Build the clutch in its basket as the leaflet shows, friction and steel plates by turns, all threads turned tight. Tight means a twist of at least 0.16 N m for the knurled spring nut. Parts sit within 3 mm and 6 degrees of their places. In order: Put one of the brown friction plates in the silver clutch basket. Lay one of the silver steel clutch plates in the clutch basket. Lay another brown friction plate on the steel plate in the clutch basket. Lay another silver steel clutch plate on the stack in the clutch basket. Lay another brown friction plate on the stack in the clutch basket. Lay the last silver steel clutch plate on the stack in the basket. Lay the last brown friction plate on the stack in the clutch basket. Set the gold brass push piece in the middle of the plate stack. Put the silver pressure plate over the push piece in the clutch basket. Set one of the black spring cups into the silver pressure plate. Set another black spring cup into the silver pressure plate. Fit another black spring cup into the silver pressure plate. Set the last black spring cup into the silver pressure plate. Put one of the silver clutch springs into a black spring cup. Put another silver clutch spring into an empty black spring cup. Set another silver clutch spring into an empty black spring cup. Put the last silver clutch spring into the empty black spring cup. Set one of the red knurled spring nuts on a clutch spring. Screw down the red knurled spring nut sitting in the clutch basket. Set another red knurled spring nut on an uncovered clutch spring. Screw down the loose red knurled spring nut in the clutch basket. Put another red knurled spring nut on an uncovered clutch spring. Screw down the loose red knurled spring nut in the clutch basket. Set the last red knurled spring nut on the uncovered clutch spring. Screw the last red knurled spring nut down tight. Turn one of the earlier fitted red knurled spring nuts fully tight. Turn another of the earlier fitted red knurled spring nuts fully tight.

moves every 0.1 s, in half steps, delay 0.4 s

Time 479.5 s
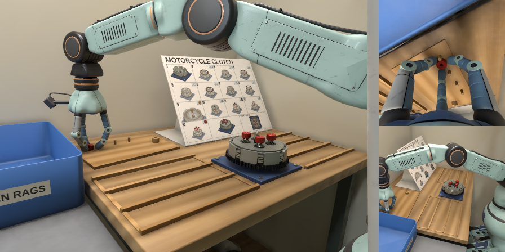C514 R435556424500600500529500596023t500481647i517510647m483510647e511481386

Rt500508495i489494493m511494493
R500504500t500509495m512493493
hold
Ri490495495m511494494
hold
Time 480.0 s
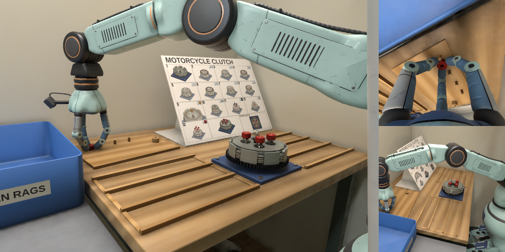C514 R435556424500600500529500596016t500484647i514508646m486508647e511481386

hold
R513490500500496500500
R528478499500488500500
R550472497500466500500
R570476495500440500500
R587476494500424500500
R600476493500416500500
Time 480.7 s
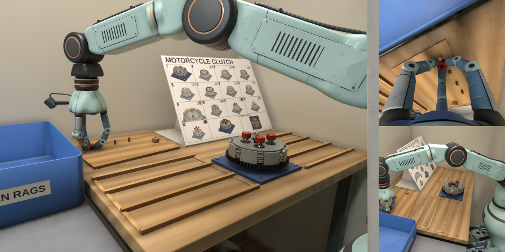C514 R437555424500600500527500596016t500485646i514508646m486508646e514476386

R605476494500410500500
R607478493499404498500
R607478493499400498500
R605480494499396498500
R608480494500392497500
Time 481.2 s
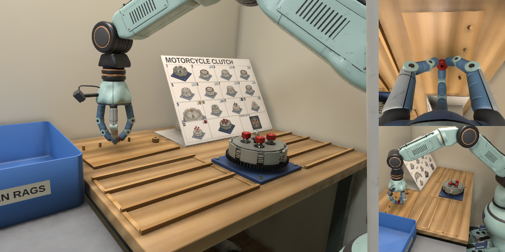C514 R459548423499600501465499594016t500485646i514508646m486508646e531451384

R608480494500392497500
R605482494499390498500
R605482494499390498500
R605482494500392497500
R605482494500394497500
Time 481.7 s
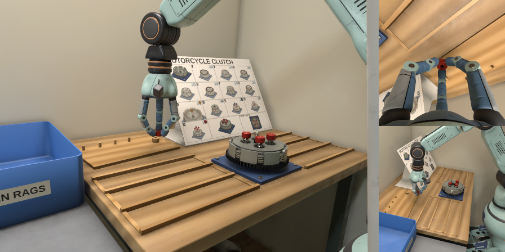C514 R488543421499600501403499525016t500485646i514508646m486508646e552435378

R607482495500396497500
R608484494499398498500
R608484494499402498500
R603486494500408497500
R581490496500416497500
